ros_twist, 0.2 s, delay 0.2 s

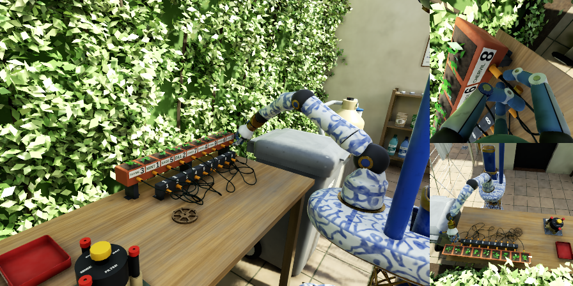R 774 -207 103, 65 1 -76, -76 -1 -65, 23, tips 0 29 102, 13 5 142, -14 6 143. Base. Camera -42 1042 602, 58 -75 -32, -78 -62 4

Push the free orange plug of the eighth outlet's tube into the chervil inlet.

twist: {linear: {x: 0.000, y: 0.000, z: 0.000}, angular: {x: 0.00, y: 0.00, z: 0.00}}
gripper: {position: 0.026}
thumb: {thumb_x: 0.000, thumb_y: 0.000, thumb_z: 0.000}
index: {index_x: -0.031, index_y: -0.006, index_z: 0.013}
middle: {middle_x: 0.035, middle_y: -0.013, middle_z: 0.010}
cmd_vel: {linear: {x: 0.000, y: 0.000}, angular: {z: 0.00}}
